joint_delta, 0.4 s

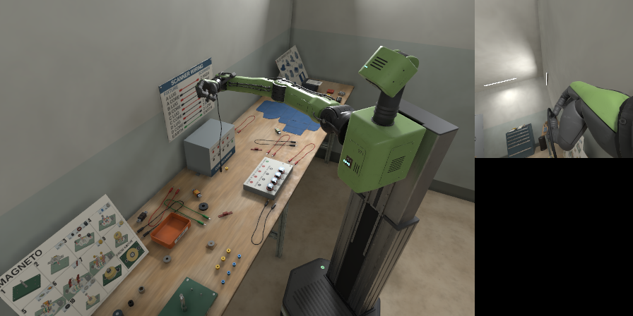R joints 7 85 57 77 140, 455 -512 507, 30 91 -28, 79 -7 61, 1, tips 18 34 107, 19 56 109, 6 45 63, -10 43 55. Torso joints 771. Base. Camera 795 569 1059, -32 -73 -61, -91 41 -1

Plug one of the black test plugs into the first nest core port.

R436516496534478499t502519488i503482487m500500500r500500500 B500500500
